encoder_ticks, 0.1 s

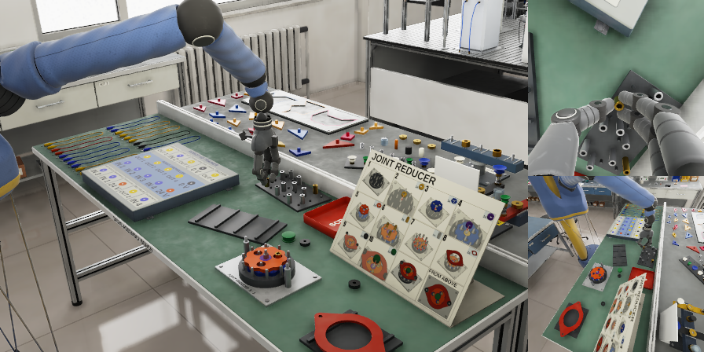R joints -37 111 5 94 -55 14 116, 596 -779 52, 0 0 -100, 99 -16 0, 4, tips 0 -13 176, 15 14 178, -15 13 177. Torso joints 693. Base. Camera -1157 -1422 905, 85 32 -41, 32 -94 -6
1625,3314,2105,3118,1424,2207,3368,4,0,-13,176,15,14,178,-15,13,177,693,0,0,2048

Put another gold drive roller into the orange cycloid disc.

1676,3318,2084,3128,1395,2218,3364,1,0,-12,176,15,13,177,-15,12,177,693,0,0,2048
